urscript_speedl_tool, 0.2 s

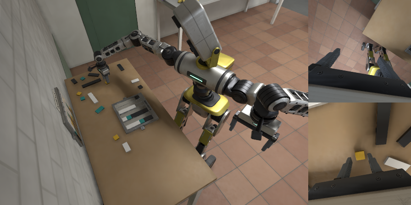R -417 936 1064, 0 100 0, -63 0 78, 46. L 302 598 342, 0 100 0, -72 0 69, 110. Base. Camera 975, -4 75 66, 100 5 0

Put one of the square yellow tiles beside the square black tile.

speedl(in_tool([-0.003, 0.003, 0.062, 0.01, -0.01, 0.14]), a=5) # right
rq_move(149) # right
speedl(in_tool([0.000, 0.000, 0.000, 0.00, 0.00, 0.00]), a=5) # left
rq_move(0) # left
set_base([0.000, 0.000, 0.00])
